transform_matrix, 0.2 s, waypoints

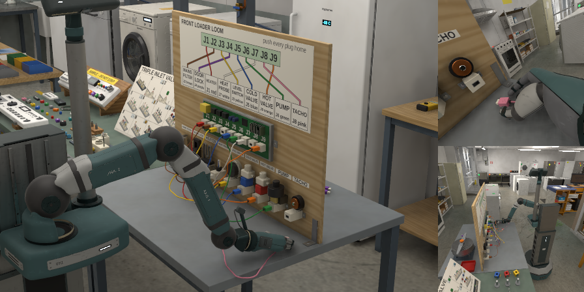R 236 695 13, -35 84 -42, 92 38 -2, 18, tips 15 24 124, 15 70 126, 6 43 75. Base. Camera 1576 -659 995, -73 60 -33, 63 77 -1
matrix: -0.145 0.925 -0.352 0.236 0.398 0.380 0.835 0.695 0.906 -0.019 -0.423 0.013; gripper: 0.018; thumb: 0.015 0.024 0.124; index: 0.015 0.070 0.126; middle: 0.006 0.043 0.075
base: 0.000 0.000 0.000

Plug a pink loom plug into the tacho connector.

matrix: -0.145 0.926 -0.348 0.236 0.399 0.376 0.836 0.695 0.906 -0.017 -0.424 0.013; gripper: 0.010; thumb: 0.016 0.029 0.124; index: 0.015 0.064 0.126
